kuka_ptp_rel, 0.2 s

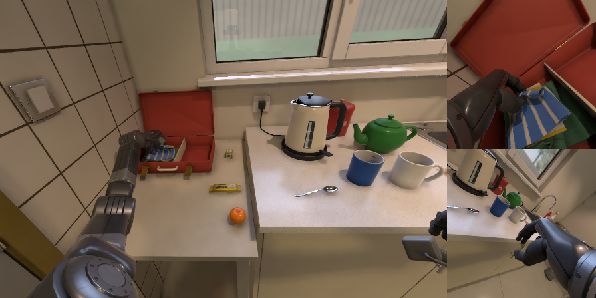R joints 94 40 -82 131 33 -89 83, 485 -80 1023, 42 5 -91, 90 10 42, 20, tips 15 29 124, 23 64 125, 6 65 125, -10 40 66, -21 39 60. L joints 30 56 32 50 43 -46 -19, 451 837 898, 33 25 -91, -72 -55 -42, 0, tips 15 -41 122, 24 -55 125, 5 -54 124, -10 -43 56, -22 -42 51. Torso joints 244. Base. Head 43 28. Camera 103 64 1354, 60 59 -53, 67 -74 -6

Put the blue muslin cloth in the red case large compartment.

L: PTP_REL {A1 -0.15, A2 -0.16, A3 0.36, A4 0.17, A5 0.28, A6 0.78, A7 -0.46}
